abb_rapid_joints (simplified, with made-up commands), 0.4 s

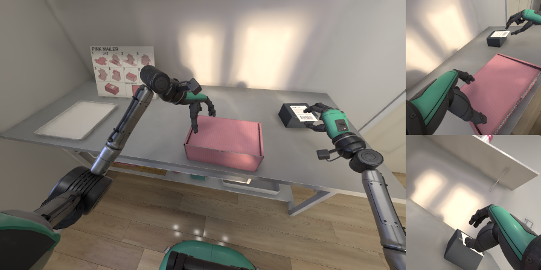R joints 14 27 7 95 93 -20 -63, 642 -318 904, 81 22 -54, 53 13 84, 32, tips 15 22 125, 23 69 126, 6 70 125, -10 40 66, -21 39 59. L joints 44 27 -23 113 49 -89 21, 520 84 939, -8 -24 -97, -91 41 -2, 89, tips 15 5 124, 24 -99 126, 6 -99 125, -10 -40 66, -22 -39 60. Torso joints 215. Base. Head 10 38. Camera 153 15 1264, 67 14 -73, 17 -98 -3
T_ROB_R: MoveAbsJ [14.3,26.5,6.7,95.2,92.6,-20.2,-63.0], v10, fine, tool0;
T_ROB_R: g_MoveTo 32.1;
T_ROB_R: Set_thumb [15.3,22.3,124.8];
T_ROB_R: Set_index [23.4,69.2,125.8];
T_ROB_R: Set_middle [6.1,69.6,125.5];
T_ROB_R: Set_ring [-9.6,40.1,65.8];
T_ROB_R: Set_little [-21.2,39.2,59.3];
T_ROB_L: MoveAbsJ [44.1,26.8,-23.2,112.9,48.6,-88.8,21.1], v10, fine, tool0;
T_ROB_L: g_MoveTo 89.4;
T_ROB_L: Set_thumb [15.0,5.3,124.2];
T_ROB_L: Set_index [23.6,-99.0,125.7];
T_ROB_L: Set_middle [6.1,-99.2,125.0];
T_ROB_L: Set_ring [-9.7,-40.3,65.7];
T_ROB_L: Set_little [-21.6,-39.3,59.8];
Set_torso [214.9];
Set_base [0.0,0.0,0.0];
Set_head [10.1,37.9];

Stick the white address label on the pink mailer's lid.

T_ROB_R: MoveAbsJ [15.9,13.7,19.6,85.5,108.7,-29.3,-93.1], v200, fine, tool0;
T_ROB_R: g_MoveTo 24.2;
T_ROB_R: Set_thumb [15.4,25.9,124.8];
T_ROB_R: Set_index [23.4,67.2,125.8];
T_ROB_R: Set_middle [6.1,66.7,125.5];
T_ROB_R: Set_ring [-9.6,40.1,65.9];
T_ROB_R: Set_little [-20.5,39.3,59.0];
T_ROB_L: MoveAbsJ [44.4,28.5,-19.3,109.1,53.3,-89.3,18.5], v80, fine, tool0;
T_ROB_L: g_MoveTo 89.3;
T_ROB_L: Set_thumb [15.1,5.5,124.2];
T_ROB_L: Set_index [23.5,-98.2,125.7];
T_ROB_L: Set_middle [6.0,-99.2,125.0];
T_ROB_L: Set_ring [-9.8,-40.6,66.2];
T_ROB_L: Set_little [-21.5,-39.3,59.9];
Set_base [0.0,0.1,0.0];
